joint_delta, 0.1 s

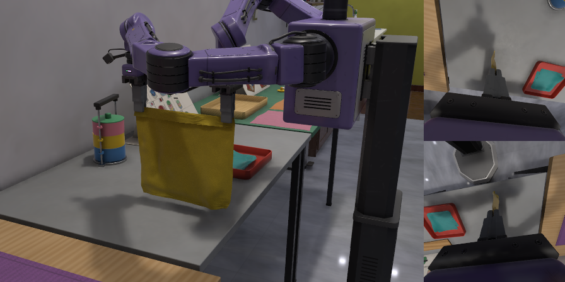R joints 125 -16 77 94 -32 -81 122, 270 176 272, -1 -1 -100, 0 100 -1, 2. L joints 87 42 101 94 -50 -123 -86, 533 176 273, 0 0 -100, 0 -100 0, 2. Torso joints 823. Base. Camera -155 1262 577, 38 -88 -30, -92 -40 1

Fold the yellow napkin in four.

R490520480544465537502498 L480480493500465528500499 B500500500
